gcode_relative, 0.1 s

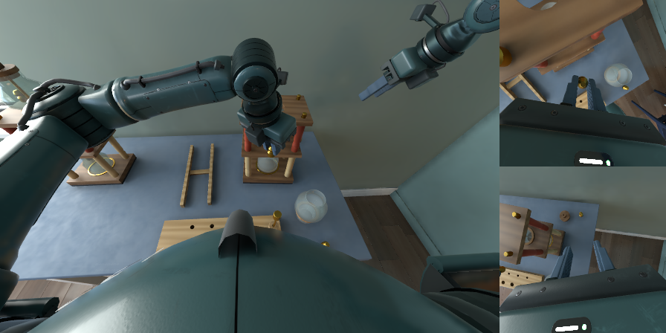R 518 -347 324, 47 18 -86, 35 -94 0, 40. L 408 -75 246, 24 -25 -94, -71 -71 0, 18. Base. Head -3 50. Camera 106 -4 535, 64 -3 -77, -5 -100 0

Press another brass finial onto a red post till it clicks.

T2 G91 G1 X7.6 Y3.1 Z20.9 A0.0 B0.0 C1.6 S13.0
